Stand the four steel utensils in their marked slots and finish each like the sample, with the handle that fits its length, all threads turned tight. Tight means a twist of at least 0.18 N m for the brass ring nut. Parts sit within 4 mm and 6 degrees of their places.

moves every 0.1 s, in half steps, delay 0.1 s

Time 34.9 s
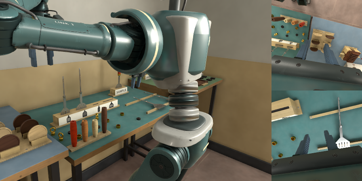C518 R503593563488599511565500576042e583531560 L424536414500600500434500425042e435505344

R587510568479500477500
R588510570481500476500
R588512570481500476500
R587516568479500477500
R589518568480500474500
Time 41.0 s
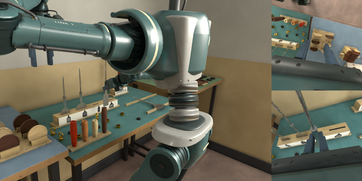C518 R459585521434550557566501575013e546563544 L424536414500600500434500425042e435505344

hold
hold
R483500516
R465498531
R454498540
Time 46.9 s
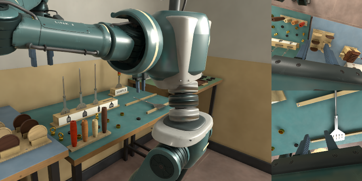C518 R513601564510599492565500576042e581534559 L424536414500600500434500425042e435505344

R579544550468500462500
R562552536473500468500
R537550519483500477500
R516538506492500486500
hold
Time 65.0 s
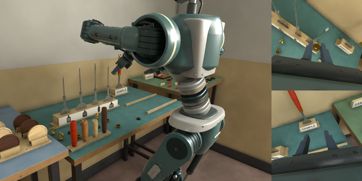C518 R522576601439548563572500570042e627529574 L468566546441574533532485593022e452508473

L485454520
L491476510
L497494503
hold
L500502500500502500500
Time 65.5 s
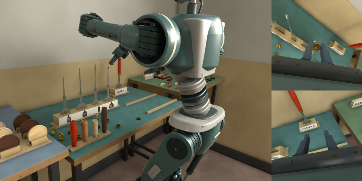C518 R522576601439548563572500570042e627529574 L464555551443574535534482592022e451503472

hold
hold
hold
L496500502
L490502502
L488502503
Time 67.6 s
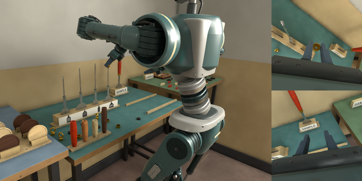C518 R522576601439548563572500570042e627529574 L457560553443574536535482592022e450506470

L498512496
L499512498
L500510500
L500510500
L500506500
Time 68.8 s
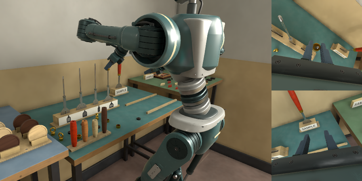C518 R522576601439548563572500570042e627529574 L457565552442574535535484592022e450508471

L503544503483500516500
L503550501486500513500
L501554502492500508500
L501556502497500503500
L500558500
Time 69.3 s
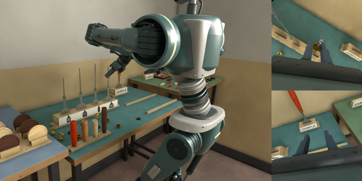C518 R522576601439548563572500570042e627529574 L458577553434571526536500593022e457513479

L500548500
L500536500
L500520500
hold
hold
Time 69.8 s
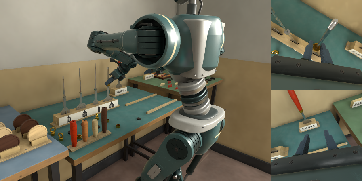C518 R522576601439548563572500570042e627529574 L458589553434570525536500593022e458520480

L502500499500500500520
hold
hold
hold
hold
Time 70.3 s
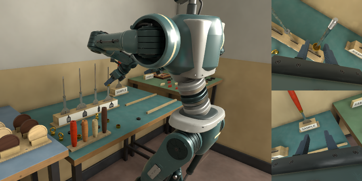C518 R522576601439548563572500570042e627529574 L458589553434570525536500593042e459520480

L511494495
L527486486500498500500
L538488461500492500500
L540498436500486500500
L528514415500480500500
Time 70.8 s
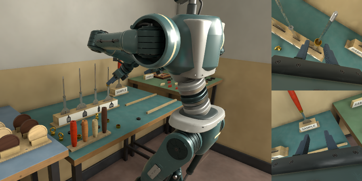C518 R522576601439548563572500570042e627529574 L463587549433570524534500594042e458519480

L513530402499478498500e482518479
L501542399499478498500e476522471
L493550400500478500500e477532469
L488558405498476501500e479538468
L484564411497476499500
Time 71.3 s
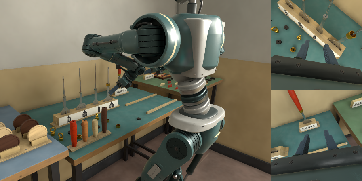C518 R522576601439548563572500570042e627529574 L467595523430571511515499599042e453525473

L484570420499478498500
L485576428500478500500
L491570451500482500500
L496556476500490500500
L499532492
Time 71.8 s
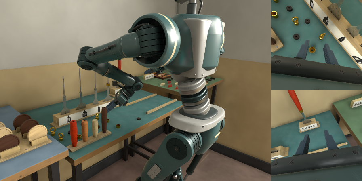C518 R522576601439548563572500570042e627529574 L463614503430571496495500600042e451537465

L502512499500498500500
hold
hold
L500516500499500498500
L499534498
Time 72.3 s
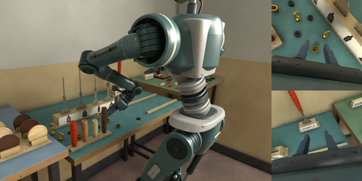C518 R522576601439548563572500570042e627529574 L464618502430571495492500600042e452540465

L499538498
L500534500
L501520502
hold
L500500500
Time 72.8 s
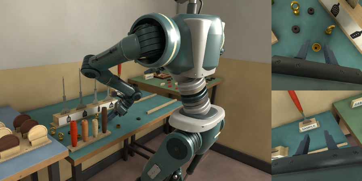C518 R522576601439548563572500570042e627529574 L463626502430571494492500600042e454545465

hold
L500500500500500500460
L500500500500500500460
L500500500500500500460
L500500500500500500467
hold
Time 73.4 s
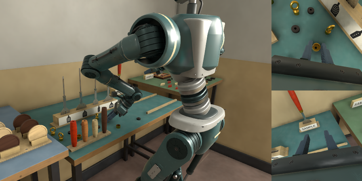C518 R522576601439548563572500570042e627529574 L464626502430571494492500600023e454545465

hold
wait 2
L499474503500502500500
L496444506502506499500
L491418515504510498500e470440496
L487404525505514498500e467424495
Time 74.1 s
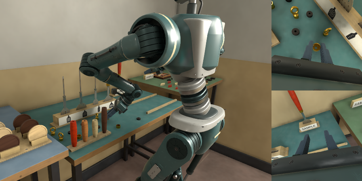C518 R522576601439548563572500570042e627529574 L463620503430572496495500600022e452541465

L484398533505516498500e468424488
L481398537507516497500e473428484
L479398538507516497500
L478400540505518498500
L477400543505518498500
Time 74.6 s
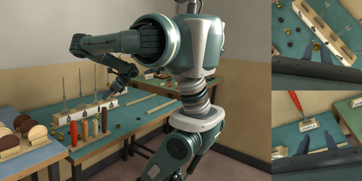C518 R522577601439548563572500570042e627529574 L459593512433573511509493599022e444521461

L478402545507516497500
L477402543507516497500
L477402543505516498500
L476402544505516498500
L476406544507516497500e497450473
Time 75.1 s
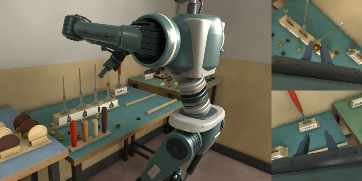C518 R522576601439548563572500570042e627529574 L452566523438574526525487596022e440504454

L479424536507512497500
L485448524504508498500
L490474513502504499500
hold
hold
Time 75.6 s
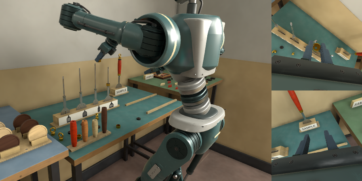C518 R522576601439548563572500570042e627529574 L447548531443574535534482592022e440496449

hold
hold
hold
L499502498
hold
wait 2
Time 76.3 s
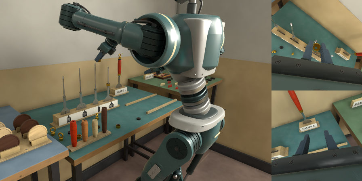C518 R522576601439548563572500570042e627529574 L447549531443574535534482592022e440496449

L496500502
L493502503
L491502504
L491502504
L491502504
L489502505
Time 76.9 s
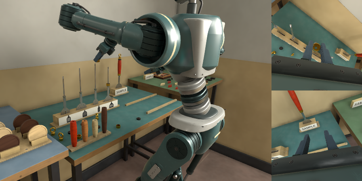C518 R522576601439548563572500570042e627529574 L445549532443574535534482592022e440497449

L489502505
L491502504
L492504506
L492506506
L493508503
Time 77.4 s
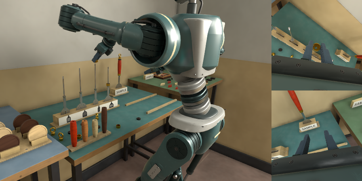C518 R522576601439548563572500570042e627529574 L443550533443574535534482593022e440497448

L495508502
L496510502
L498510501
L500510500
L499510498
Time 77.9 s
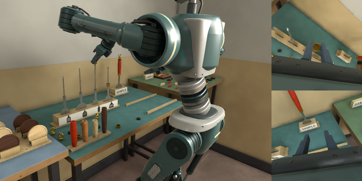C518 R522576601439548563572500570042e627529574 L441552534443574535534482592022e439499449

L498512496
L498512496
L500512500
L500510500
L500508500
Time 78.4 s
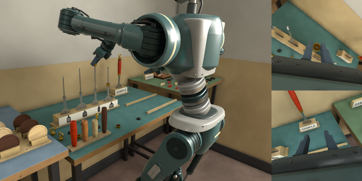C518 R522576601439548563572500570042e627529574 L441555533443574535534482592022e439500449

L500504500
hold
hold
L500500500
hold
hold
L500498500
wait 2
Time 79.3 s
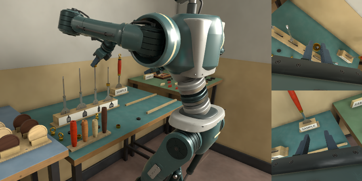C518 R522576601439548563572500570042e627529574 L441556533443574535534482592022e439501449

hold
L501516502494502505500
L501532502487502510500
L503542503484500514500
L503546503482500514500
L503552501487500510500e517514538
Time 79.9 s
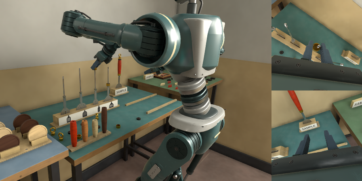C518 R522576601439548563572500570042e627529574 L441562534439573530535491593022e441503454

L501554502492500506500e512518527
L500562500497500503500
L500570500
L500566500
L500556500
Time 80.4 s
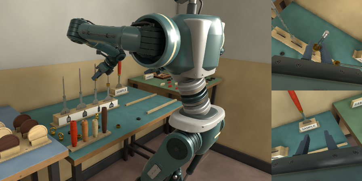C518 R522576601439548563572500570042e627529574 L442578534434571524535500594022e443510461

L500544500
L500532500
L500516500
L500504500
hold
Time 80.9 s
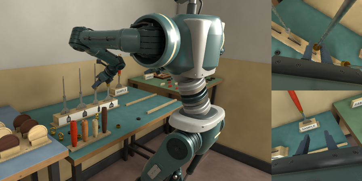C518 R522576601439548563572500570042e627529574 L442589534434571525535500594022e444517462

hold
L500500500500500500520
hold
hold
hold
hold
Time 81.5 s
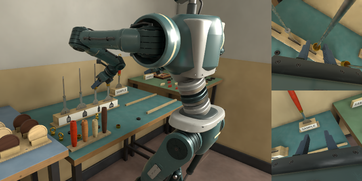C518 R522576601439548563572500570042e627529574 L442589534434571525535500594040e444517462

hold
L509496496500498500500
L527486488500494500500
L548484470500482500500
L563494446500462500500
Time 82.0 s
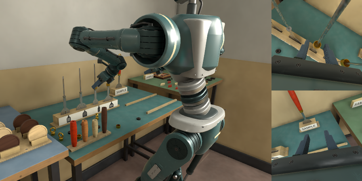C518 R522576601439548563572500570042e627529574 L444588533434571523533500594042e444516463

L569510423499448498500e522528530
L568524413499442498500e525526532
L564536408500440500500e529520535
L562546407498440501500e532514538
L557554407498440501500e531510535
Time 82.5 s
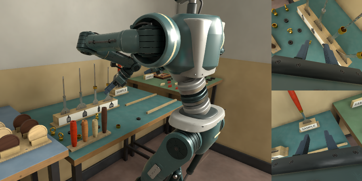C518 R522577601439549563572500570042e627529574 L462591513431572492489500599042e450521471

L555562408500438500500e528512529
L551570414500438500500e523530518
L547576424500440500500e513556499
L538574444499448498500
L523564468499464498500
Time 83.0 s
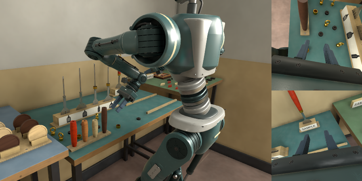C518 R522576601439548563572500570042e627529574 L477608490445571456437500578042e457529476

L510544487500480500500
L503520497
L500504500502498499500
hold
hold
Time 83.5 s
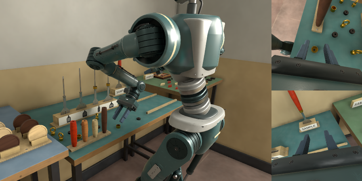C518 R522576601439548563572500570042e627529574 L480618486454571446424500565042e458537474

hold
L502516499
L502534499498500501500
L502540499
L501534502
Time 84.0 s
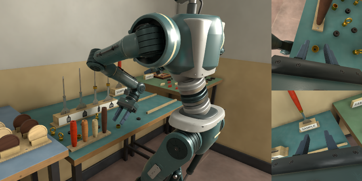C518 R522576601439548563572500570042e627529574 L481621485454571446424500565042e459540474

L501520502
hold
hold
hold
L500500500500500500460
L500500500500500500460
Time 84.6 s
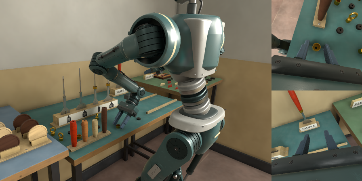C518 R522576601439548563572500570042e627529574 L481626486454571446424500565042e461543475

L500500500500500500460
hold
hold
hold
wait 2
L496476502500508500500
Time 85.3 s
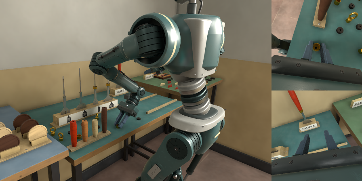C518 R522576601439548563572500570042e627529574 L481626486454571446424500565022e461543475

L489448505503518501500
L474426511503532503500e477434508
L459414520503546503500
L444410527504552505500
L437414530506552504500
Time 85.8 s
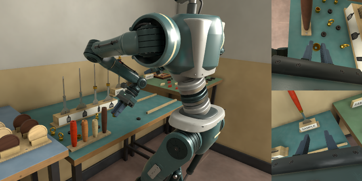C518 R522576601439548563572500570042e627529574 L474609489440571464446497584022e456530475

L434416534505552502500
L433418536505552502500
L433420536505554502500
L432420535505554502500
L435420536507552501500e464422404
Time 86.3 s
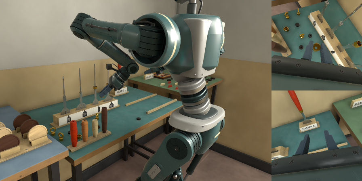C518 R522576601439548563572500570042e627529574 L455586498430571502493491599022e446504465

L437420535506552499500e459454378
L437420535506554499500e462476359
L437420535506554499500e471492355
L440420533505552498500e486492366
L444422531505550498500e502482387
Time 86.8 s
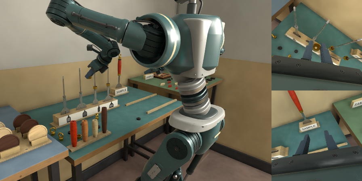C518 R522576601439548563572500570042e627529574 L438564508441571539541484590022e437492431

L456436524505542498500
L471456517504530498500e506500449
L484478509503516501500
hold
hold
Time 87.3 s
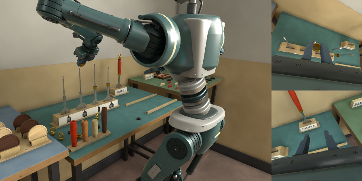C518 R522576601439548563572500570042e627529574 L429552512456569557564480574022e438490412

hold
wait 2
L499500503
L495502504
L492502508
L491502509
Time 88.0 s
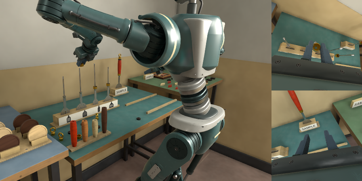C518 R522576601439548563572500570042e627529574 L428552513456569557564481574022e438490412

L492502508
L492502508
L492502508
L492502508
L492504508
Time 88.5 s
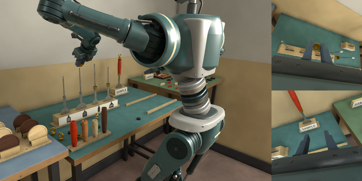C518 R522576601439548563572500570042e627529574 L426553515456569557564481574022e438490414

L492506508
L494508505
L496508502
L498510501
L498512501
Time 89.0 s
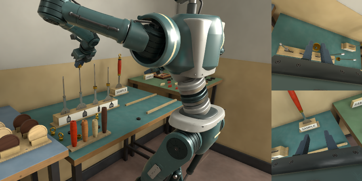C518 R522576601439548563572500570042e627529574 L425555516456569557564481574022e437491416

L500512500
L501510497
L500510496
L500510496
L499510498
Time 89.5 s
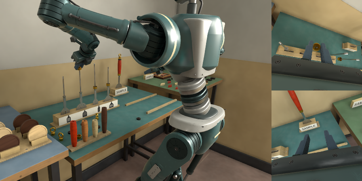C518 R522576601439548563572500570042e627529574 L425558516456569557564481574022e437493416

L500512500
L500512500
hold
hold
L500502500498500501500
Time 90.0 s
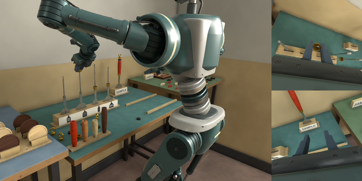C518 R522576601439548563572500570042e627529574 L425560516456569557564481574022e437494416

L503518501492500506500
L504536500487500510500
L504546500484500514500
L504550500482500514500e493530538
L504558500488500512500
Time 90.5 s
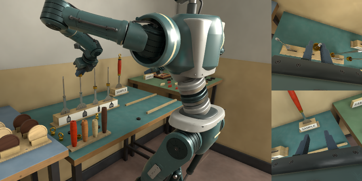C518 R522576601439548563572500570042e627529574 L425568516450571549565494575022e436495422

L503566501494500507500
L500568500
L500566500
L500552500
L500536500
